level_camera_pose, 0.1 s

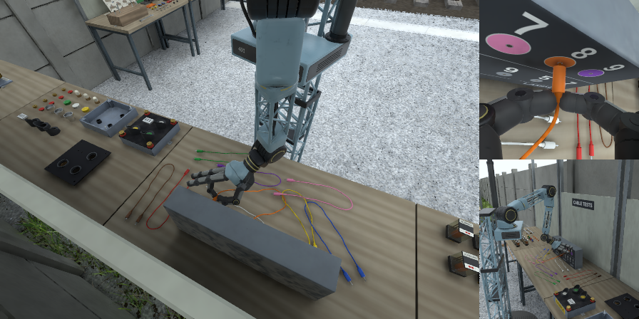R -113 707 387, -72 60 -34, -69 -63 36, 0, tips 0 -14 157, 30 107 171, 0 9 160, -30 106 172. Camera 855, -2 78 62, 100 3 0
R472677347428560466431437536000t500500500i500500500m500500500r500500500

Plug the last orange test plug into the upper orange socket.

R470677345428560466431437536000t500514492i500497502m500478485r500501499
